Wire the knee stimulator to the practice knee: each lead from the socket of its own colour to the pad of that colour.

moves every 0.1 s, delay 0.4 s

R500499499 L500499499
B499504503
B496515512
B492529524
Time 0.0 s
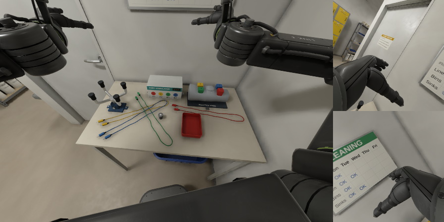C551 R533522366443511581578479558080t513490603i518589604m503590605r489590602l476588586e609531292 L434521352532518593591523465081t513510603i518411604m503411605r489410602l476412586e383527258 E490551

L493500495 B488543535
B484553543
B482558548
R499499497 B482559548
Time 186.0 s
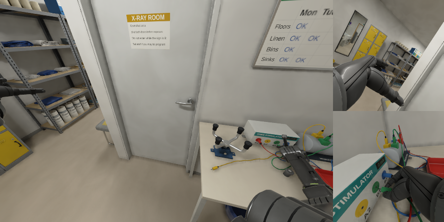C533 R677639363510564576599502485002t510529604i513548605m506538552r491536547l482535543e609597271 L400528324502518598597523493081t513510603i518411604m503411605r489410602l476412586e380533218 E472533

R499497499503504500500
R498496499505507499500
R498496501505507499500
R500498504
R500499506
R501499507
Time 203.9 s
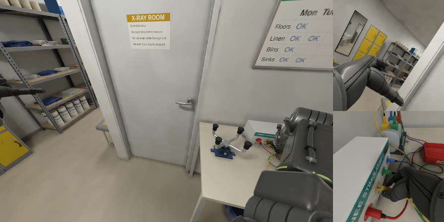C533 R664639368494574567591532473002t513530604i513551605m506537553r492536547l482535543e602552308 L400528323502518598597523493081t513510603i518411604m503411605r489410602l476412586e380533218 E472533

Rt505516494i503485494
Rt505517493i503483493
Rt505518493i503482493
hold
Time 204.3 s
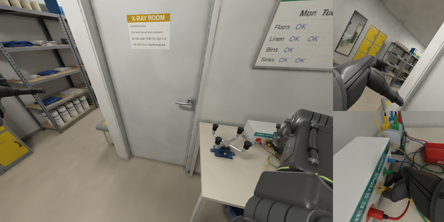C533 R664639369494574567591532473001t512530604i513550605m506537553r492536547l482535543e602553307 L400528324502518598597523493081t513510603i518411604m503411605r489410602l476412586e380533219 E472533

R500499502t506519493i504481492
R500498502497499501500t506522491i504478490
R500497503493499502500t507523490i505477489
R500497505493499502500
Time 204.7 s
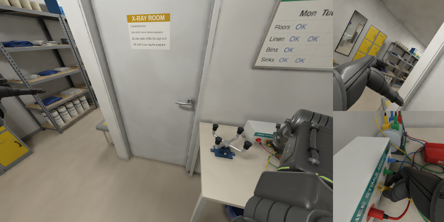C533 R664639369494574567591531473001t512530604i513550605m506537553r492536547l482535543e602553307 L401528324502518598597523493081t513510603i518411604m503411605r489410602l476412586e380533219 E472533

R500498505495500501500e503506497
R500498505
hold
hold
hold
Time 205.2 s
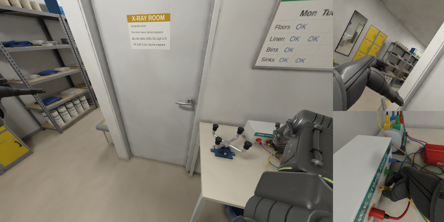C533 R664639370492578562591531472001t513531604i513550605m506537553r492536547l482535543e603554306 L401528324502518598597523493081t513510603i518411604m503411605r489410602l476412586e380533219 E472533

hold
hold
hold
hold
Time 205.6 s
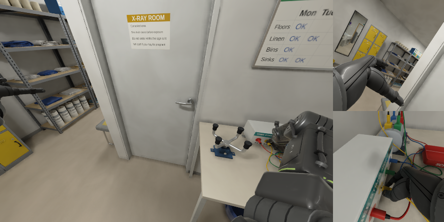C533 R664638370493579561591531471000t513531604i513550605m506537553r492536547l482535543e604554306 L400527324502518598597523493081t513510603i518411604m503411605r489410602l476412586e380533219 E472533

R499499500t506519492i504480492
R499499498t502508497i501491497
R499499497t500499500i500501500
R499499496500499500500t500499500
R498501491497497499500t500498500i500501500e506497494
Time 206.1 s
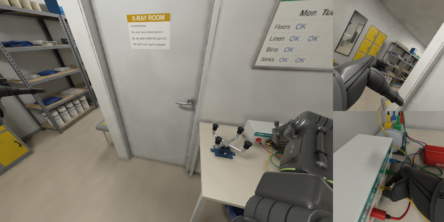C533 R664638370493579561591531471000t512531604i513550605m506537553r492536547l482535543e604554306 L400527324502518598597523493081t513510603i518411604m503411605r489410602l476412586e380533219 E472533

R497502486494494498500t500498500i500502500e507495492
R497504481491491498500t500498500e506494492
R496504480490490498500e503493495
R497502485i500499500
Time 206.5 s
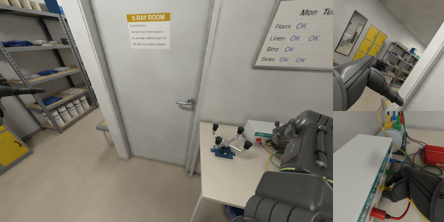C533 R664638369492579561591531472003t512529604i513553605m506537553r492536547l482535543e604553305 L401527324502518598597523493081t513510603i518411604m503411605r489410602l476412586e380533218 E472533

hold
R499499496498498499500t500498500i500499500m500499504r500500503l500500502
Rt500501500i500498500m499499510r500498509l500498508
Rt500504500i500495500
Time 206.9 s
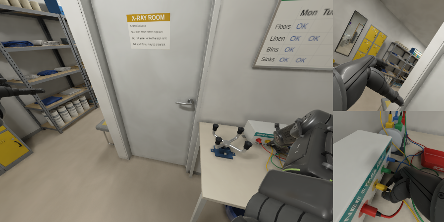C533 R663640364489584553594527477006t512527604i513554605m506537553r492536547l482535543e605551303 L400528323502518598597523493081t513510603i518411604m503411605r489410602l476412586e380533218 E472533

Rt500504500
Rt500504500i501495500
Rt500503500i501495500
Rt500503500i501495500
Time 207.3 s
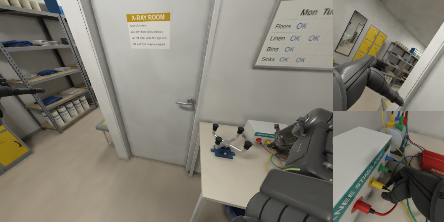C533 R663640363488585551594525479005t512527604i513552605m505536560r492534553l482533548e605550303 L400527323502518598597523493081t513510603i518411604m503411605r489410602l476412586e380533218 E472533

Rt500503500i500495499
Rt500504500i500495499
Rt500501500i500498500
R500499499t501508497i502491497m500500498r500500499l501500499
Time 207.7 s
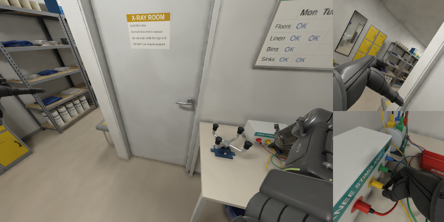C533 R663640363488585551594525479000t513531604i514546606m505536563r492534556l482533550e605550303 L400527323502518598597523493081t513510603i518411604m503411605r489410602l476412586e380533218 E472533

Rt502513495i503486494m500500497r500500497l501500498
hold
Rt501516495i501486494m501500497l501500498
R499498502t502518494i501485493r500500498l501500498
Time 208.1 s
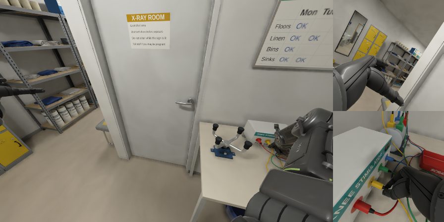C533 R663640363488585551594525479000t512532605i514544606m505536563r492534556l482533550e605550303 L400527323502518598597523493081t513510603i518411604m503411605r489410602l476412586e380533218 E472533

R500498503t502521492i501483491m500500497r500500498
R500499505t504522491i503481490r500500498l500500498
R500499507t505523490i504478488m500500497r500500498l500500498
R500499509t506525488i505476486r500500498l500500498
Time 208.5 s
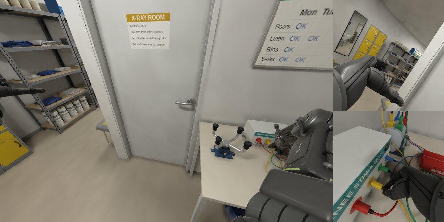C533 R663641363488586551594525479000t512533604i516540605m505537559r492534553l483533548e605550303 L400527324502518598597523493081t513510603i518411604m503411605r489410602l476412586e379533218 E472533

R500499510m500500498r500500498l500500498
R500499511m500501498r500501498l500501498
R500499510
R500499510t509522489
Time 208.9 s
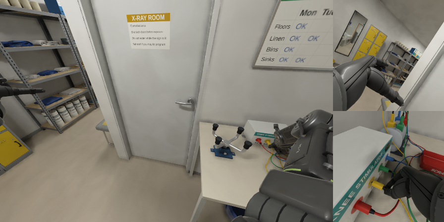C533 R663641364488586550594525479000t508537604i514540605m505537556r492534550l482533546e606552304 L401527324502518598597523493081t513510603i518411604m503411605r489410602l476412586e380533219 E472533

R500498509r499501499l500501499
R499498509m500500499
Rt510519491
hold
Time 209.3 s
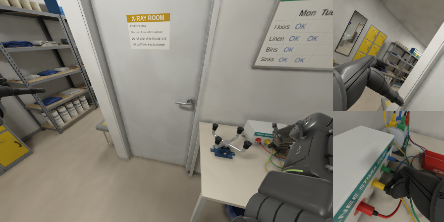C533 R663641366488586550594525478000t506540602i514540604m505538553r492534548l482534543e606555303 L400527324502518598597523493081t513510603i518411604m503411605r489410602l476412586e380533219 E472533

hold
hold
R498497504
R498497500t510517492r500501500
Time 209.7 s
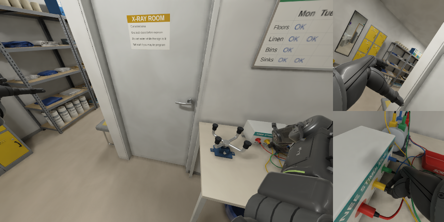C533 R664641367489586550594525478000t505542601i515539604m505538553r491535547l482535543e606556304 L400527324502518598597523493081t513510603i518411604m503411605r489410602l476412586e380533220 E472533

R497497498t509508496i503486492m500500502r500500501l500500501
R498497497t508491502i500504499m500499503r500499505l500499503
R497497496t507480503i498517501m500499508l501498506
R498494496t507478504i498519502m500500505l500499504
R500485490t505484502m500500502r500500502l500500502
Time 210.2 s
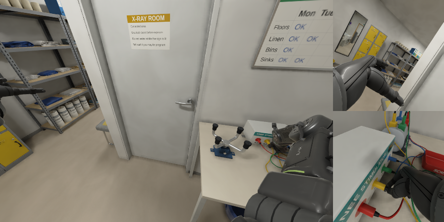C533 R663641366489586550594525478000t506543601i515539604m505538553r491536547l482535543e606554304 L400527324502518598597523493081t513510603i518411604m503411605r489410602l476412586e379533219 E472533

R502471484501499500500t501494501m500500502r500500502l500500501
R499451475504499500500i500501500m500500502l501500501
R494436463508498500500t499501500r500500502l501500501
R485429449515498500500m500500501l500500501
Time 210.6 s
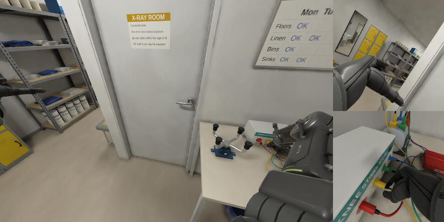C533 R663641365488585551594525479010t513524604i513555605m505537559r491534552l482533548e605551303 L400528324502518598597523493081t513510603i518411604m503411605r489410602l476412586e380533218 E472533

R475431436522498500500m500500501l500500501
R464445425527498500500
R456458419527497499500e489444453
R451468419518496496500
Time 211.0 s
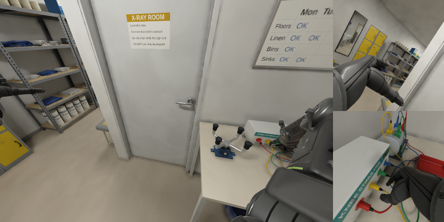C533 R661627359487583554595526482014t513520605i513558606m505537561r491534554l482533549e603532298 L400527323502518598597523493081t513510603i518411604m503411605r489410602l476412586e379533218 E472533

R450472424508496494500
R455474435502496493500
R463476448500497493500
R475482466
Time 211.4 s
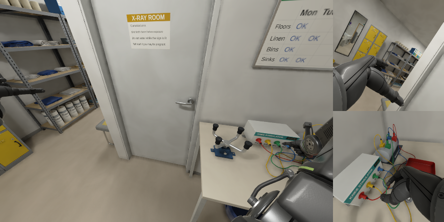C533 R652610338486566574596528492014t513521604i513558606m505537562r491534555l482533550e599512286 L401527324502518598597523493081t513510603i518411604m503411605r489410602l476412586e380533218 E472533

R486490481
hold
hold
R500499499500499500500
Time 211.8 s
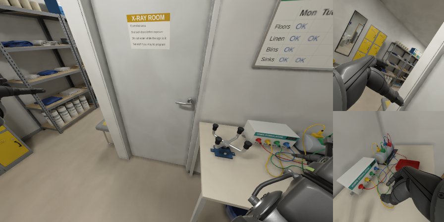C533 R639602318489564576598521496014t513521604i513558606m505537562r491534555l482533550e592502281 L400528324502518598597523493081t513510603i518411604m503411605r489410602l476412586e380533219 E472533

hold
hold
hold
R508505503496506502500t500497500i500502500
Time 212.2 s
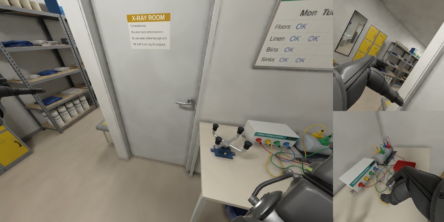C533 R637600315489564576598520497014t513521604i513558606m505537562r491534555l482533550e591501280 L401527324502518598597523493081t513510603i518411604m503411605r489410602l476412586e380533218 E472533

R517511508491512503500t500492500i500508500
R527519514485520505500t500488500i500512500e487512543
R532525518481525507500e479521561
R532528519478529508500e475530569
